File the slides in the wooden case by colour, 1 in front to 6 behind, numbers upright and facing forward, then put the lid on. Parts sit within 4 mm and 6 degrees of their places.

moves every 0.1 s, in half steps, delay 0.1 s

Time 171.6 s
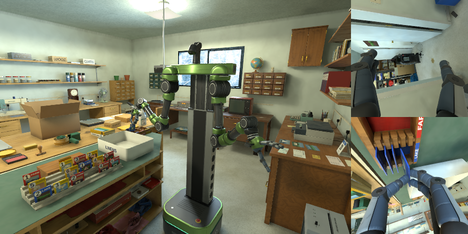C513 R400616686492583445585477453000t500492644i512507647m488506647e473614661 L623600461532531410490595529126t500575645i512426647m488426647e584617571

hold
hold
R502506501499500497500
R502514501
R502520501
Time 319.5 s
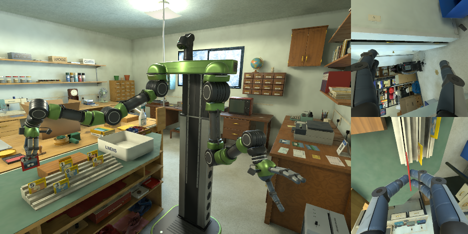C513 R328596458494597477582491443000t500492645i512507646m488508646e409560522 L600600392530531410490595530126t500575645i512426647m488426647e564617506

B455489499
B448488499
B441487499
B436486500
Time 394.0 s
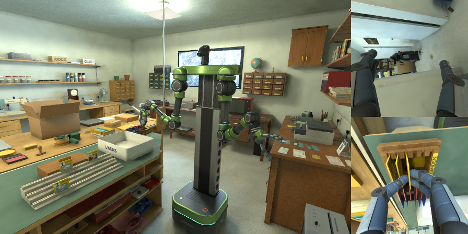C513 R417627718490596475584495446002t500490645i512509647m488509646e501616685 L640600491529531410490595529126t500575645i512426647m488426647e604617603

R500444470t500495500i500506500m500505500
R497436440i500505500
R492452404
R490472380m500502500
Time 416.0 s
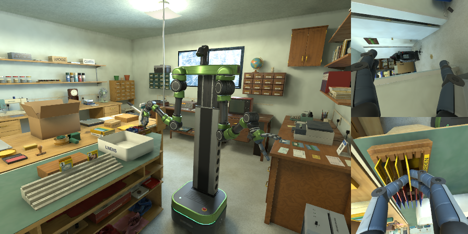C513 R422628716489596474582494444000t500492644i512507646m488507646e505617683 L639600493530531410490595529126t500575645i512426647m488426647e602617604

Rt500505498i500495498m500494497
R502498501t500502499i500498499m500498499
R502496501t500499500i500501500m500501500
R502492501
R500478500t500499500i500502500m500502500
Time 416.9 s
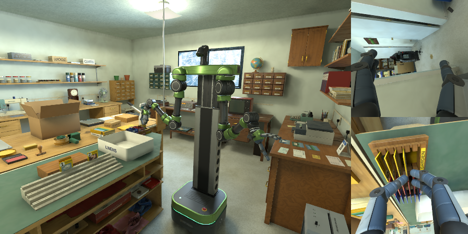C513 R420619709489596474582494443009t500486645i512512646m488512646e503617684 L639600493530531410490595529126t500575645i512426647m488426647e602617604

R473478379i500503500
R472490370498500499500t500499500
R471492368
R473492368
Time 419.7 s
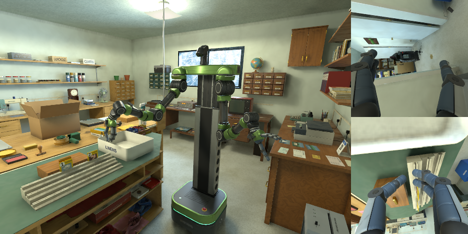C513 R386610550491596473582492443012t500485645i512514646m488514646e460575619 L639600493530531410490595529126t500575645i512426647m488426647e602617604

R485496432498500499500
R493498466
hold
hold
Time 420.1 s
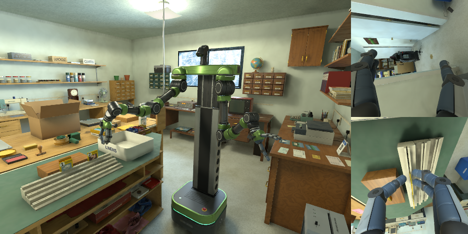C513 R384610541492596473582491443012t500485645i512514646m488514646e457563613 L639600493530531410490595529126t500575645i512426647m488426647e602617604

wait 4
R501498504
R500498506
hold
hold
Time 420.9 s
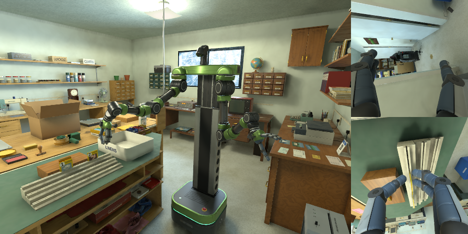C513 R384610541491596473582491443012t500485645i512514646m488514646e457564614 L639600493530531410490595529126t500575645i512426647m488426647e602617604

hold
B501500500
B508501500
R501498503 B520501500
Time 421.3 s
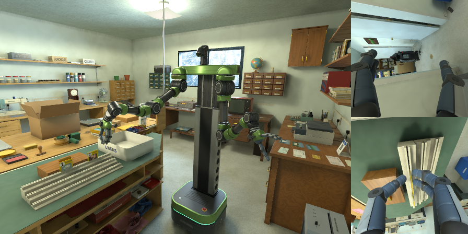C513 R383609541491596472582491443012t500485645i512514646m488514646e457564613 L639600492530531410490595529126t500575645i512426647m488426647e602617603

B532502500
B540503500
B541503500
B535502500
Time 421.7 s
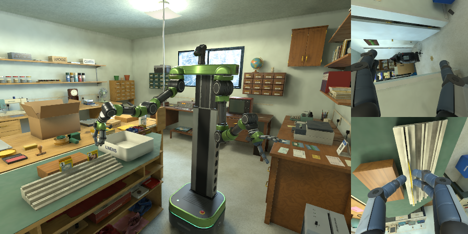C513 R375610527492596473582491443012t500485645i512514646m488514646e448563600 L630600479530531410491595530126t500575645i512426647m488426647e593617591

B522501500
hold
hold
hold
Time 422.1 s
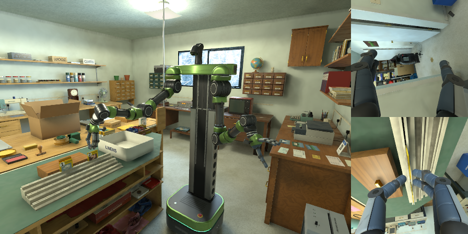C513 R372610523491596473582491443012t500485645i512514646m488514646e446565596 L627600475530531410490595529126t500575645i512426647m488426647e590617586

hold
hold
hold
hold
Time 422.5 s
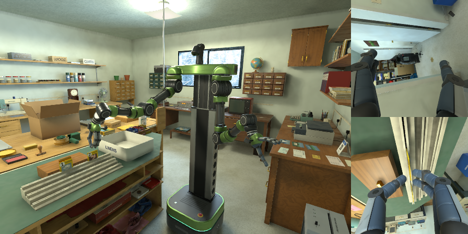C513 R372610523492596473582491443012t500485645i512514646m488514646e445564596 L627600474530531410491595529126t500575645i512426647m488426647e590617586

hold
hold
hold
hold
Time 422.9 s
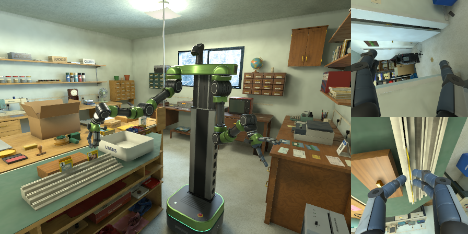C513 R372609523491596473582491443012t500485645i512514646m488514646e446564596 L627600475530531410490595529126t500575645i512426647m488426647e590617586

hold
R501512498
R503524497
R505536497
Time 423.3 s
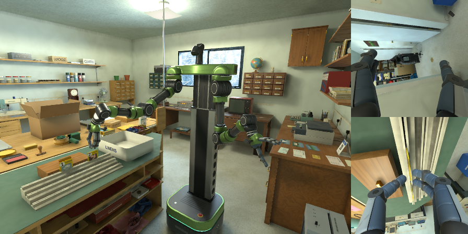C513 R372612523492596473582491443012t500485645i512514646m488514646e446564595 L627600475530531410490595529126t500575645i512426647m488426647e590617586

R504540499t500503500i500496500m500497500
R502536501t500504500i500495500
R501526503m500496500
R501512503t500504500i500495500m500496500
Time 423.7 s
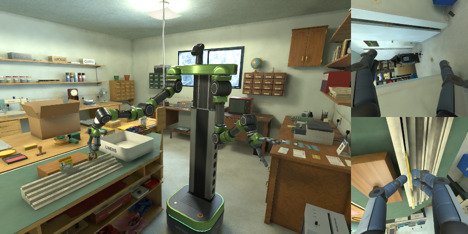C513 R372618522492596473582491443005t500489645i512510647m488511646e446564595 L627600475530531410490595529126t500575645i512426647m488426647e590617586

Rt500504500i500495500m500496500
Ri500495500m500496500
Rt500499500i500498500m500496500
Rt500502499i500498499m500499500
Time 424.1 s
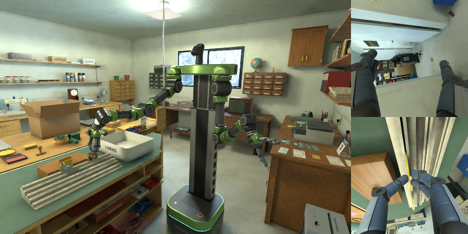C513 R372619522491596473582491443001t500490646i512507647m488508647e446564595 L627600475530531410490595529126t500575645i512426647m488426647e590617586

Rt500506497i500496497m500497498
Rt500510496i500493497m500495498
Ri500493497m500495497
hold
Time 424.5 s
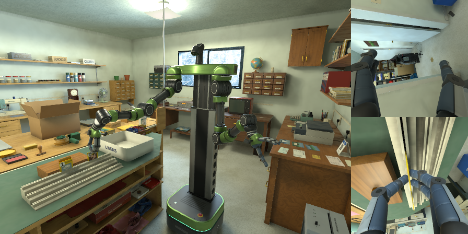C513 R372619522491596473582491443000t500492645i512507646m488508646e446564595 L627600475530531410490595529126t500575645i512426647m488426647e590617586

Rm500494497
R501496503
R504492501
R504486501
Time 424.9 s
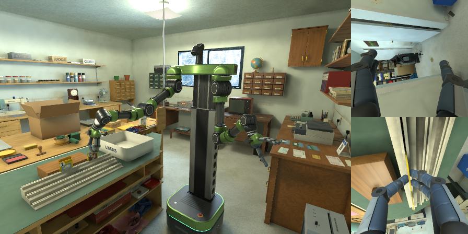C513 R372618522491596473582491443000t500492645i512507646m488508646e446564595 L627600475530531410490595529126t500575645i512426647m488426647e590617586

R503482503
R501480503
R501476504
R501472503
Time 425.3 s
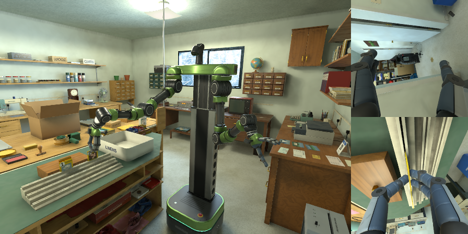C513 R373615522491596473582491443000t500492645i512507646m488508646e446564595 L627600475530531410490595529126t500575645i512426647m488426647e590617586

R501470503
R501478503
hold
hold
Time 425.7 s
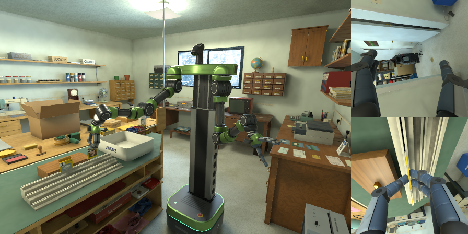C513 R373612522491596473582491443000t500492645i512507646m488508646e446563595 L627600475530531410490595529126t500575645i512426647m488426647e590617586

hold
R501488504
R501474504
R503460505
R504454514
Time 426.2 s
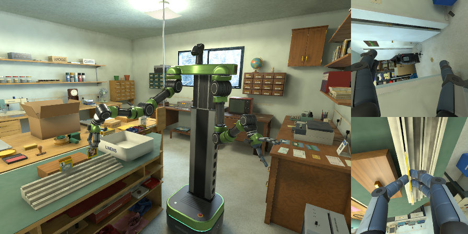C513 R372609522491596473582491443000t500492645i512507646m488508646e446563595 L627600475530531410490595529126t500575645i512426647m488426647e590617586

R512460546
R522470585499500502500
R530484618497500501500
R533492634
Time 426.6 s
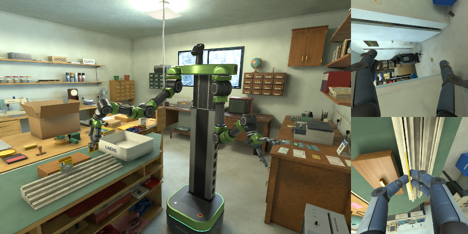C513 R375603531491596472582492443000t500492645i512507646m488508646e448576602 L627600475530531410490595529126t500575645i512426647m488426647e590617586

R534498638497500501500
R534500638
R534502636497500501500
R534500636
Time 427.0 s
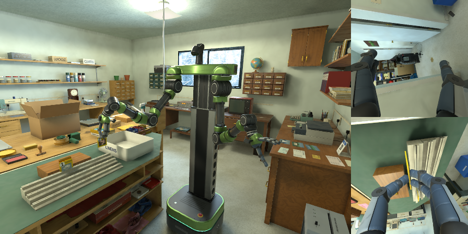C513 R380602554490595470582491443000t500492645i512507646m488508646e454592616 L627600475530531410490595529126t500575645i512426647m488426647e590617586

R534500636
R534500638499500502500
R534500638497500501500
R534500636
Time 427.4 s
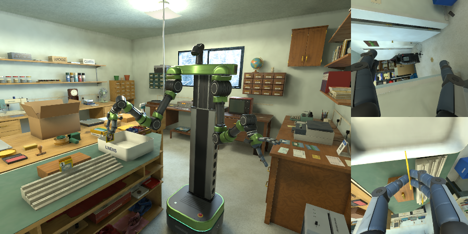C513 R386603580488594469582491444000t500492645i512507646m488508646e460603630 L627600475530531410490595529126t500575645i512426647m488426647e590617586

R532500635
R532500635500500500500
R532500635499500502500
R535500634497500501500
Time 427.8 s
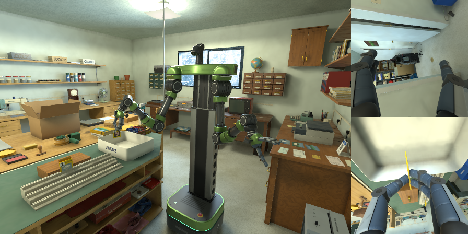C513 R391603601488594468582491444000t500492645i512507646m488508646e466609642 L627600475530531410490595529126t500575645i512426647m488426647e590617586

R535498634497500501500
R535498634497500501500
R535498634
R535500634497500501500
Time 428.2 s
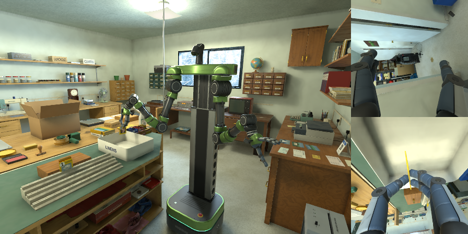C513 R397602624487593466582491444000t500492645i512507646m488508646e474613653 L627600475530531410490595529126t500575645i512426647m488426647e590617586

R535500634
R533500634
R533500634499500502500
R533500634
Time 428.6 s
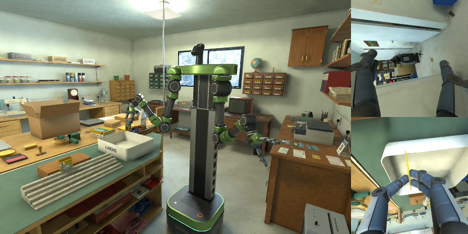C513 R402603647487593464582490444000t500492645i512507646m488508646e480615661 L627600475530531410490595529126t500575645i512426647m488426647e590617586

R535498634497500501500
R535498634497500501500
R535498634
R535500634499500502500
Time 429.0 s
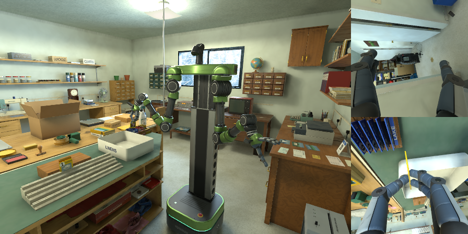C513 R407602670486592463583490444000t500492645i512507646m488508646e483616667 L627600475530531410490595529126t500575645i512426647m488426647e590617586

R533500634499500502500
R532504625
R524516592499500502500
R515528556
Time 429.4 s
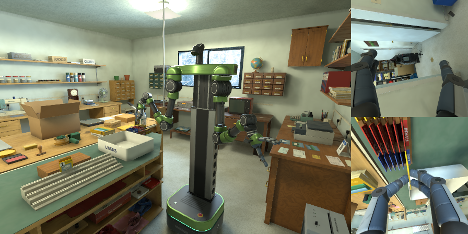C513 R413603693485591462583490445000t500492645i512507646m488508646e483615673 L627600475530531410490595529126t500575645i512426647m488426647e590617586

R507524522500500500500
hold
R502502501 L502500501
hold
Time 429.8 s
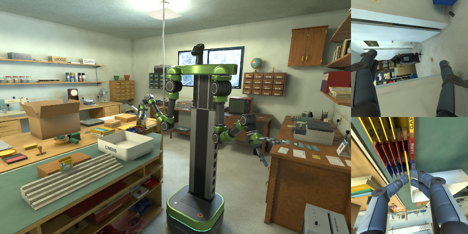C513 R414606697485591462583490445000t500492645i512507646m488508646e485615672 L627600475530531410490595529126t500575645i512426647m488426647e590617586

hold
B496500500
B483499500
B467499499
